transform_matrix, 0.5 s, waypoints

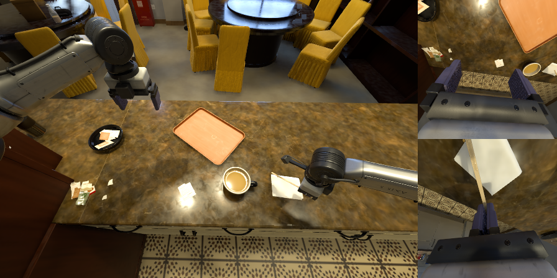R 389 -343 98, -11 -16 -98, 78 -63 1, 4. L 584 212 323, 0 0 -100, 0 -100 0, 94. Base. Camera 231 0 649, 56 0 -83, 1 -100 0
right matrix: 0.620 0.777 -0.113 0.389 0.760 -0.630 -0.161 -0.343 -0.196 0.014 -0.981 0.098; gripper: 0.004
left matrix: 1.000 0.000 0.001 0.584 0.000 -1.000 -0.001 0.212 0.001 0.001 -1.000 0.323; gripper: 0.094
base: 0.000 0.000 0.000

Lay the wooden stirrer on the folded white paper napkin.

right matrix: 0.692 0.721 -0.023 0.390 0.721 -0.693 -0.026 -0.362 -0.035 0.001 -0.999 0.025; gripper: 0.000
left matrix: 1.000 0.000 0.000 0.584 0.000 -1.000 0.000 0.213 0.000 0.000 -1.000 0.323
